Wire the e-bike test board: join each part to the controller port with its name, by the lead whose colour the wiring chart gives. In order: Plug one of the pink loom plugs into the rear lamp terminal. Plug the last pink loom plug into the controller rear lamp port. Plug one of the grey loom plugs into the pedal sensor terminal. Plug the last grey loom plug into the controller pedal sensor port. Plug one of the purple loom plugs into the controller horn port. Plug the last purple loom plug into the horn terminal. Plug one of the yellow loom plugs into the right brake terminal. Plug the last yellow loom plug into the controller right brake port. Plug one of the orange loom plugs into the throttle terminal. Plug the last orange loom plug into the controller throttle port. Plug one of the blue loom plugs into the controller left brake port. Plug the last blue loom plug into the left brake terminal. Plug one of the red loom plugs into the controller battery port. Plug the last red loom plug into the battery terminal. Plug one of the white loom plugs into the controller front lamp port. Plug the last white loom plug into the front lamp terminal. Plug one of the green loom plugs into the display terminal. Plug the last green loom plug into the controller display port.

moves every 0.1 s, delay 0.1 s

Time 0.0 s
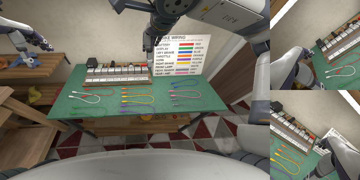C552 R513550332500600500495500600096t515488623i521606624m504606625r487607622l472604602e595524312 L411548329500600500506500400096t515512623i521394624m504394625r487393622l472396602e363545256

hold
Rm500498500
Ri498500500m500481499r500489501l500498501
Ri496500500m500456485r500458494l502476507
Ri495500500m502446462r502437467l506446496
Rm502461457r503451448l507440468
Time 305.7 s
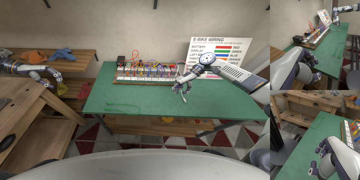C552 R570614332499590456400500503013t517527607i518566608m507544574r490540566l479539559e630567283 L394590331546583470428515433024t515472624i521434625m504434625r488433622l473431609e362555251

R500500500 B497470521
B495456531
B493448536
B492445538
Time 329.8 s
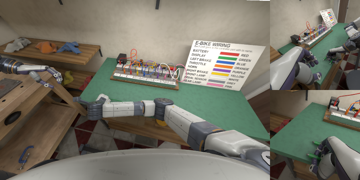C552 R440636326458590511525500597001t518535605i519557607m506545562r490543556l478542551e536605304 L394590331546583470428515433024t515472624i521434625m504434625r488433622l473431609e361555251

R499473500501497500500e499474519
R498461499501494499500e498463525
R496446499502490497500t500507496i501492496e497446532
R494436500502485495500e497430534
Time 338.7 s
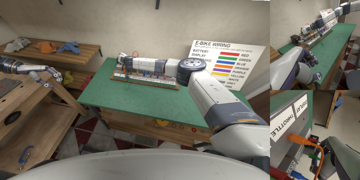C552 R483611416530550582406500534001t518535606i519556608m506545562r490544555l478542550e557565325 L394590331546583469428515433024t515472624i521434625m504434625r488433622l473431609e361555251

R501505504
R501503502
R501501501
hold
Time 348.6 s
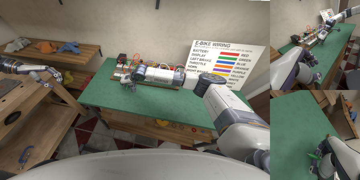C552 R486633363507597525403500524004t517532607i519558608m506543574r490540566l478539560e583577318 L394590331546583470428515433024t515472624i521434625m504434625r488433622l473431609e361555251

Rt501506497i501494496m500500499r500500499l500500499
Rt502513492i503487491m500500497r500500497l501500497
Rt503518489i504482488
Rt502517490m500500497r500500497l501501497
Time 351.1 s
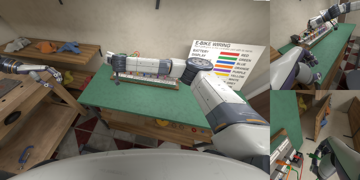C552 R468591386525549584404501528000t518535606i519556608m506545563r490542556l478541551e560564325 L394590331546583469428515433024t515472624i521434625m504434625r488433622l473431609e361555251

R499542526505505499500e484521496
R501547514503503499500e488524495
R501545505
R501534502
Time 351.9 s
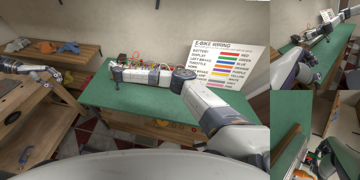C552 R468612393530544584406500534000t518535606i519556608m506545563r490542556l478541551e554576322 L394590331546583470428515433024t515472624i521434625m504434625r488433622l473431609e361555251

R501503502502500506500
R502506503504500511500
R503507502504500509500
R501505501502500504500
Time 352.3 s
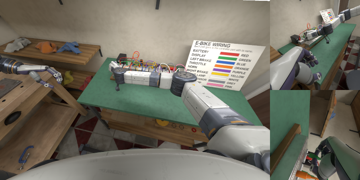C552 R468614394526544586406490533000t518535606i519556608m506545563r490542556l478541551e556580321 L394590331546583470428515432024t515472624i521434625m504434625r488433622l473431609e361555251

R500504500
R500504500
R500504500
R500504500
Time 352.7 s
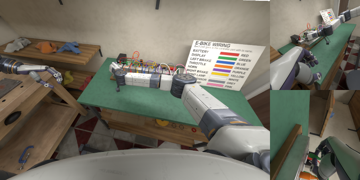C552 R468615394526544586406489534000t517535606i519556608m506545563r490542556l478541551e556581321 L394590331546583470428515433024t515472624i521434625m504434625r488433622l473431609e361555251

hold
hold
R500502500500500500500
hold
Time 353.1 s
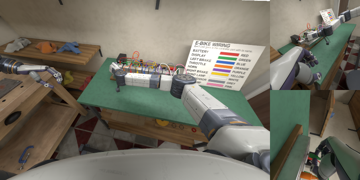C552 R468615394526544586406489534000t517535605i519556608m506545563r490542556l478541551e556581320 L394590331546583470428515433024t515472624i521434625m504434625r488433622l473431609e361555251

hold
R500503500i504481487r500501499
R499506499
R499508499
R498509499
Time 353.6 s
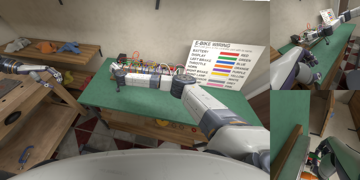C552 R468616394526544586406489534000t517536605i519556608m506545563r490543556l478541551e556582320 L394590331546583470428515433024t515472624i521434625m504434625r488433622l473431609e361555251

R499509499
R499509498
R500509498
R500510498
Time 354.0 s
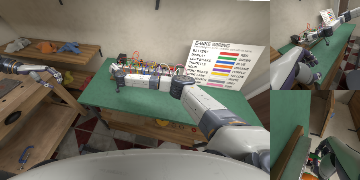C552 R467616394526543586406489534000t515536605i519556608m506545563r490543556l478541551e555583320 L394590331546583470428515433024t515472624i521434625m504434625r488433622l473431609e361556251

R500510499
R500511499
hold
R501511500
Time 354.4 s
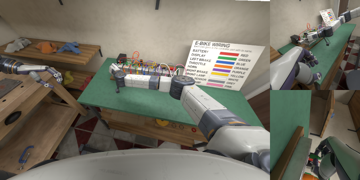C552 R467617394526543586406488533000t514536605i519556608m506545563r490543556l478541551e555583320 L394590331546584470428515433024t515472624i521434625m504434625r488433622l473431609e361556252

hold
R501508500
R501510500
hold
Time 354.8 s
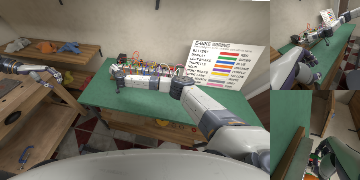C552 R467618394526543586406489533000t515536605i519556608m506545563r490543556l478541551e555583320 L394590331546583470428515433024t515472624i521434625m504434625r488433622l473431609e361555252

R501510500
hold
Rt507517490
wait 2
R501508500
R501505500
R501503500
R501501500
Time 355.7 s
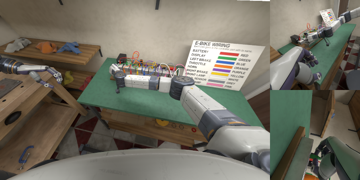C552 R467618394526544586406489533000t515536606i519556608m506545563r490543556l478541551e555583320 L394590331546583470428515433024t515472624i521434625m504434625r488433622l473431609e361556251

R501499500
R501497500
hold
hold
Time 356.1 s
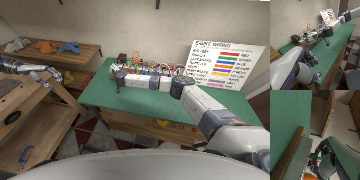C552 R468617394526544586406489534000t517535606i519556608m506545563r490543556l478541551e556583320 L394590331546583469428515432024t515472624i521434625m504434625r488433622l473431609e361555251

hold
Rt502510495i502490494
Rt499500500i500499500
R500499499t499498500i499502500
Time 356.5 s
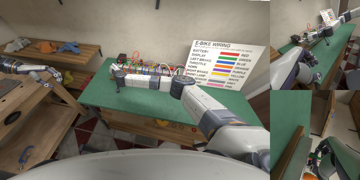C552 R468617394526544586406489534001t518535606i521556608m506545563r490543556l478541551e556583320 L394590331546583469428515432024t515472624i521434625m504434625r488433622l473431609e361555251

Rt500496500i499503499
Rt500492501i499509499m500499503r500499502l500499502
Rt500492501i498510499m500499506r500497503l500499504
Rt500497500i498506500m500500506r500498506l500499503
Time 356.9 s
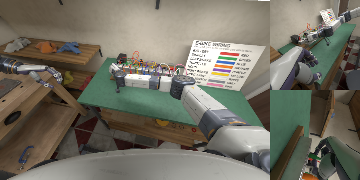C552 R468617393526544586406489534011t517528607i519564607m506544564r490542557l478541552e556583320 L394590331546583470428515433024t515472624i521434625m504434625r488433622l473431609e361555251

Ri499501500m500500506r500499504l501499505
R499499495m500500506
R496495485r500500502l501499504
R494485476498499502500r500500502l500500502
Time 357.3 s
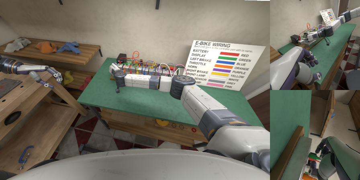C552 R467616392526544586406489534014t517527607i517567607m506543573r490540562l479539558e556583320 L394590331546583469428515432024t515472624i521434625m504434625r488433622l473431609e361555251

R496473471495498504500r500500502
R508468470492497506500r500500502l500500501e524484505
R526473467490496507500r500500502
R545481466489495508500
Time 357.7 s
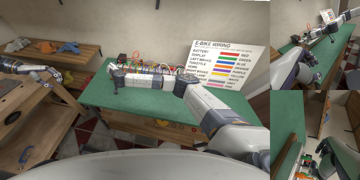C552 R468607381521551583406486532014t517527606i517567607m506544574r490540565l478539560e565579321 L394590331546583470428515432024t515472624i521434625m504434625r488433622l473431609e362555251

R558487464488495508500
R564491464487495508500e576490479
R566493464485496509500e578484472
R566493466484496509500e576481464
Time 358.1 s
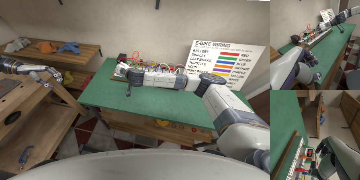C552 R489603367509565575406481528014t517527606i517567607m506544574r490540566l478539560e594575314 L394590331546583470428515432024t515472624i521434625m504434625r488433622l473431609e361555251

R568492468483496509500e575476455
R569493469482497509500
R569493470482498509500
R569493471481499509500
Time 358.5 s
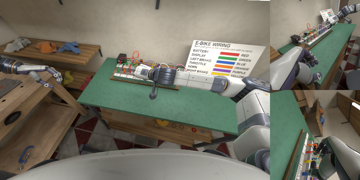C552 R514601354497581559407476528014t517527606i517567607m506544574r490540566l478539560e621566295 L394590331546583470428515432024t515472624i521434625m504434625r488433622l473431609e361555251

R569492471480500508500
R569492472480502509500
R569492472480503509500
R570492473480505509500
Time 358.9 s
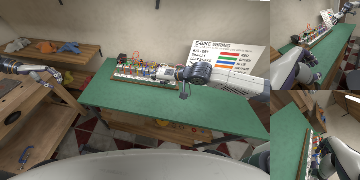C552 R540598342488592537410474535014t517527606i517567607m506544574r490540566l478539560e638555267 L394590331546583470428515432024t515472624i521434625m504434625r488433622l473431609e361555251

R569492473481506509500
R569492473481507509500
R570492473481507509500
R570492473482508509500
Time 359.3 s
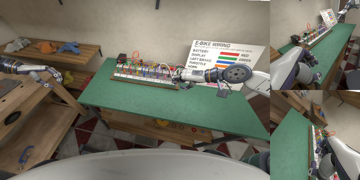C552 R566595330479597515416474548014t517527606i517567607m506544574r490540566l478539560e642550243 L394590331546583470428515432024t515472624i521434625m504434625r488433622l473431609e361555251

R570493473482509510500e498494455
R571493473483511510500e496498460
R571493473483511509500
R572494472484511509500
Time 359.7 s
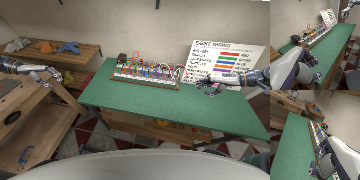C552 R592592319467594497427476564014t517527606i517567607m506544574r490540566l478539560e641548226 L394590331546583470428515432024t515472624i521434625m504434625r488433622l473431609e361555251

R571495472485511509500
R569496473486511509500
R564497475488509508500
R554499479491507506500
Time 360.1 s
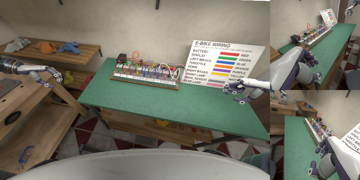C552 R618590308454588485439482577014t517527606i517567607m506544574r490540566l478539560e640547220 L394590331546583470428515432024t515472624i521434625m504434625r488433622l473431609e361555251

R542500483493505504500
R527501489495504502500
R514501495
hold
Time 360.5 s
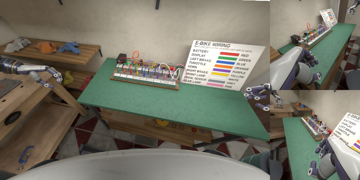C552 R632590302449584481445485582014t517527606i517567607m506544574r490540566l478539560e639546220 L394590331546583470428515432024t515472624i521434625m504434625r488433622l473431609e361555251

hold
R500500500
hold
hold
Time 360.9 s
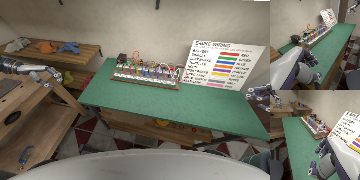C552 R633590302449584481445485583014t517527606i517567607m506544574r490540566l478539560e640546220 L394590331546583469428515432024t515472624i521434625m504434625r488433622l473431609e361555251

hold
hold
hold
hold
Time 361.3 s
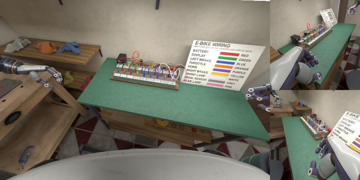C552 R633590302449584481445485583014t517527606i517567607m506544574r490540566l478539560e640546220 L394590331546583470428515433024t515472624i521434625m504434625r488433622l473431609e361555251

hold
hold
hold
hold
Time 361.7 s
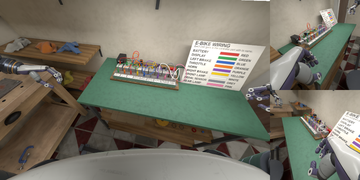C552 R633590302449584481445485583014t517527606i517567607m506544574r490540566l478539560e640546220 L394590331546583470428515433024t515472624i521434625m504434625r488433622l473431609e361555251

done
